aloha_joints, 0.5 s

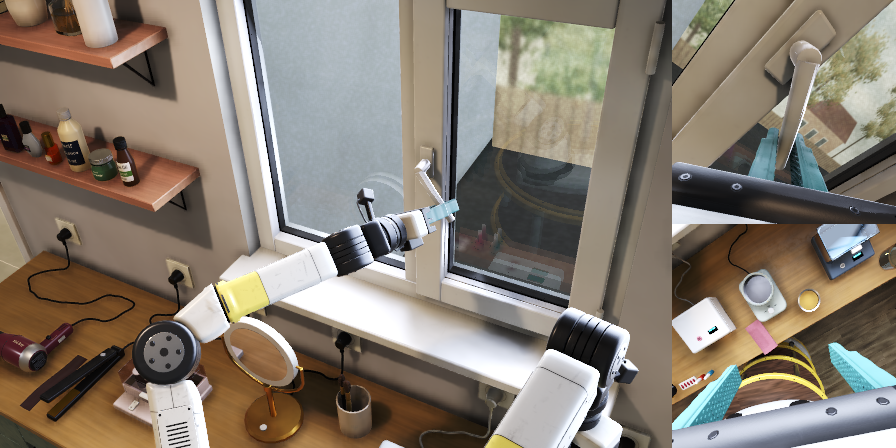R joints -12 7 -2 73 -9 101 9, 495 -155 1322, 0 0 -100, 0 -100 0, 110. L joints 67 40 91 86 -97 25 83, 803 320 1384, 99 -2 -17, 7 -83 55, 17. Camera -65 -412 2219, 50 62 -61, 74 -67 -8
[1.174, 0.692, 1.590, 1.497, -1.690, 0.436, 1.443, 0.15, -0.215, 0.116, -0.034, 1.281, -0.157, 1.771, 0.153, 1.00]

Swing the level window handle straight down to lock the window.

[1.187, 0.635, 1.541, 1.476, -1.582, 0.537, 0.997, 0.00, -0.216, 0.114, -0.033, 1.283, -0.157, 1.771, 0.153, 1.00]
